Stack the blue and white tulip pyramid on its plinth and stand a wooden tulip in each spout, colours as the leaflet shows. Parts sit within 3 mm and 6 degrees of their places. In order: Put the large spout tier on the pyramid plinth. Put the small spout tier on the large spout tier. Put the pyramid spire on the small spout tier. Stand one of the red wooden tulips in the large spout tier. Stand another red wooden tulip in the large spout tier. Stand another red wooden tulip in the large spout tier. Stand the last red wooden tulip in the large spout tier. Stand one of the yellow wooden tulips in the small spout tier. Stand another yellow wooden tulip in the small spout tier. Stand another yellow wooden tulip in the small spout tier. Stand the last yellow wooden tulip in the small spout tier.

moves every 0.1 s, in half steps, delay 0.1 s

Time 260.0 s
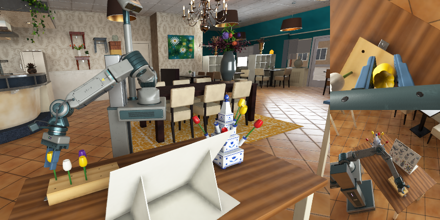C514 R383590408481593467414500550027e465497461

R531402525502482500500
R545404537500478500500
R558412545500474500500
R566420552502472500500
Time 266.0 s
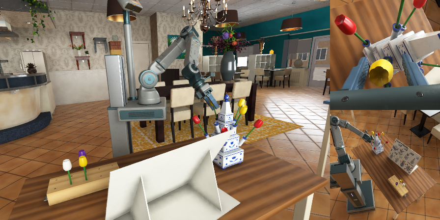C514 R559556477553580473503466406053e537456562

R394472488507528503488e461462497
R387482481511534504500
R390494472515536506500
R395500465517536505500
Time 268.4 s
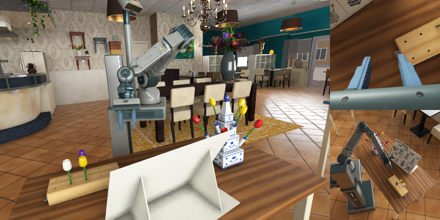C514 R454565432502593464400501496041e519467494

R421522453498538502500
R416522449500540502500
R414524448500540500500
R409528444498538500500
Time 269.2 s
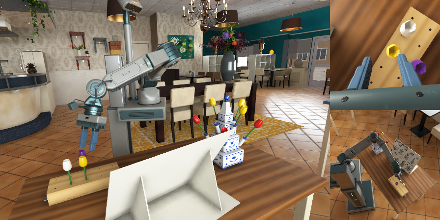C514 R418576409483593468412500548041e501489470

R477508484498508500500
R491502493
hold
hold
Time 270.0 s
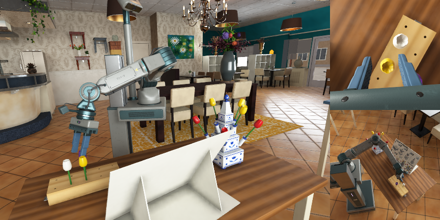C514 R414577406481593468415500553041e496494467

R498550502
R498562500
R500568502
R500564500
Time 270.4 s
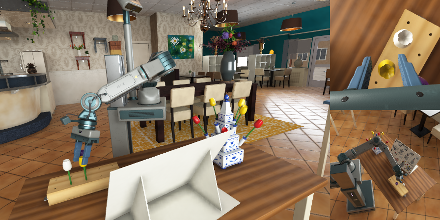C514 R414589407481593469415500553041e495498465

R500548502
R500532500e501526496
R502514500e506516499
R502504500e502506500
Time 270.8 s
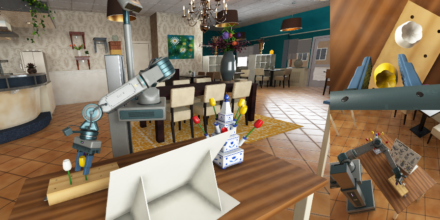C514 R414598407480593469415500553041e494505463

hold
R498500500500500500479
R500500500
hold
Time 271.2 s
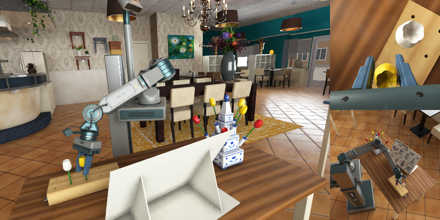C514 R414598407480593469415500553028e494505463

hold
hold
R500500500500500500492
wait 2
R500482500
R500460500
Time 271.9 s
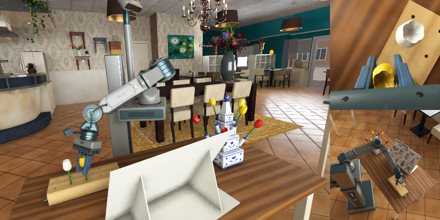C514 R414598407480593469415500553028e494505463

R500438500
R505426503500498500500
R526416508500492500500
R553414515500486500500
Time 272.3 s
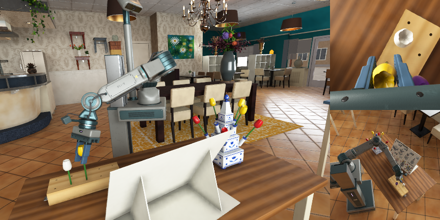C514 R414584407481593468414500552028e496498465

R577424521502480500500
R591440525502476500500e568448551
R600452528500474500500
R606458529500472500500
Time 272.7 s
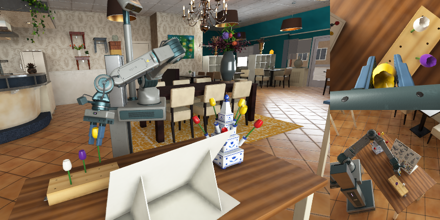C514 R431570412486593465407500538028e507485474

R606462529502472500500
R606466529502470500500e556458566
R609470530500468500500e555462570
R611472530500468500500
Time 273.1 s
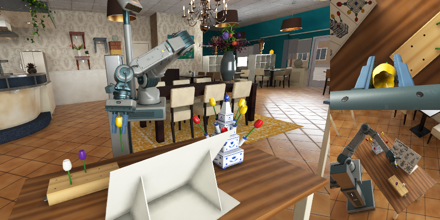C514 R454562418493593463401500517028e520475488

R611474532502468500500
R611476530502466500500
R611476530499466496500e528466570
R611476532499466492500e519466566
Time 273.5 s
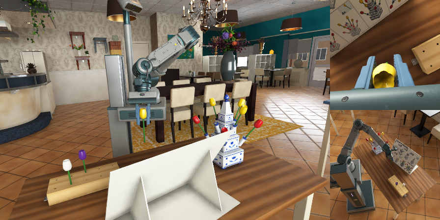C514 R477556425502593463400500493028e529467504

R611478532500466486500e506464558
R611480532501466482500e494462550
R609482530501466480500e487464541
R609482530502468477500e483466531
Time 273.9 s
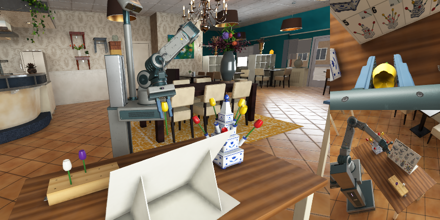C514 R500552432521591465406510469028e531459517

R609482532504468475500e484472525
R609482534504468475500e485476521
R612482536506470477500e489482520
R612480536506472479500e495488517
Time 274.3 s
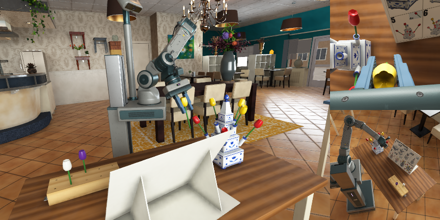C514 R523548439543587475418526449028e528453523

R605482533506476485500
R594486529502480489500
R566490521501486494500
R541494513502492498500
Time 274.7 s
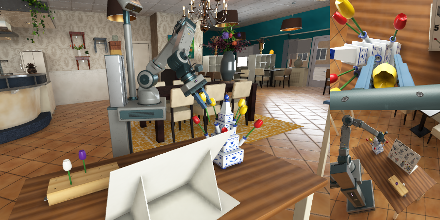C514 R544545446555582486431535437028e528451527

R519496505
hold
hold
hold
R505510503499500496500
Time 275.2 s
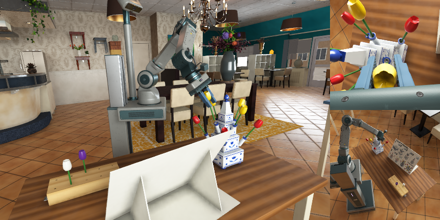C514 R548544447555582487432536436028e528451529

R511522504
R513530506499502496500
R515534506
R515538508e522522496
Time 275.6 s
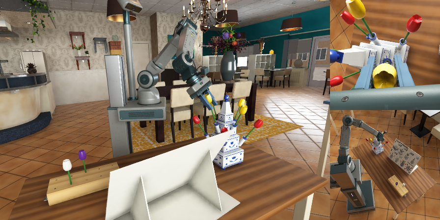C514 R550548447557581487433537436028e529453528

R515542508
R513536506
R509526505
R505514503
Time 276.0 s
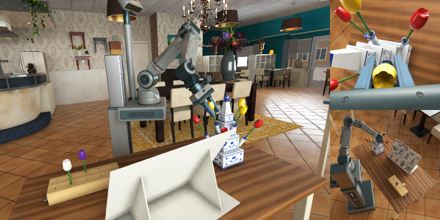C514 R553556449557581486433537436028e533457527

hold
hold
R502504502500498502526
hold
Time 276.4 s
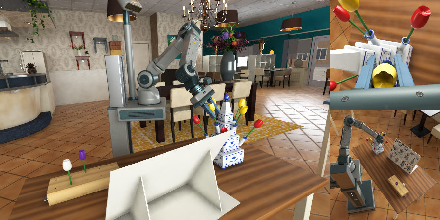C514 R553557449557581486433537436028e534458526

hold
R502504502500500500500
hold
hold
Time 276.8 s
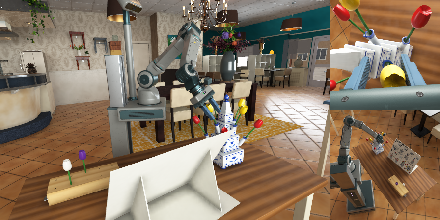C514 R554558449557581487433537436054e534458526

R498496500
R488484502
R476468504498500502500
R455444508495502509500
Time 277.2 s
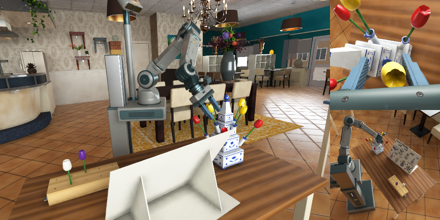C514 R552556450557581486433537436054e533457527

R433428511491504516540e465450555
R419424512487506520540
R419424514488506524540
R445418522488506524520e470462586
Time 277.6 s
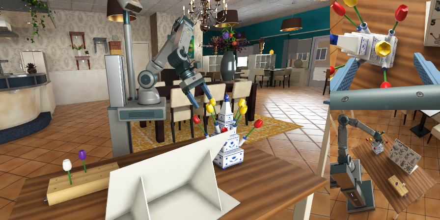C514 R538541452547586479427524436099e526447536

R481412534488504524500e488480606
R521418539488504522500e511504610
R543432535489504520500
R541454526492504514500
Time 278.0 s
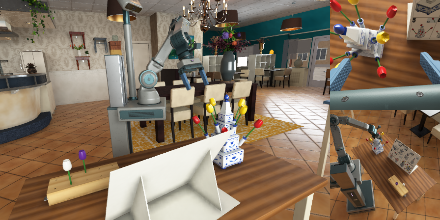C514 R536524458532590470423506437110e522443556

R529474515495502509500
R513488506
R504496501
R500500500500500500500
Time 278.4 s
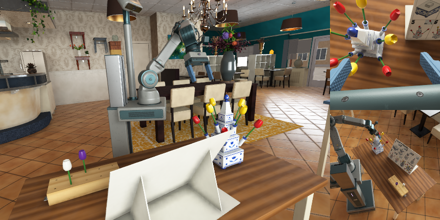C514 R541520461526591467422500438110e527447566

R500500500
hold
hold
hold
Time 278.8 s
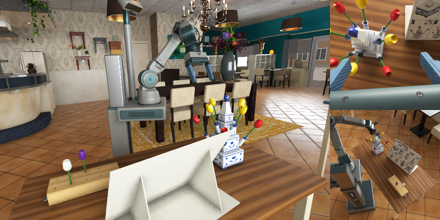C514 R541520461526591467422500438110e527447566

hold
hold
hold
hold
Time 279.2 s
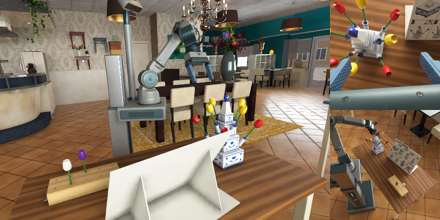C514 R541520461526591467422500438110e527447566

done
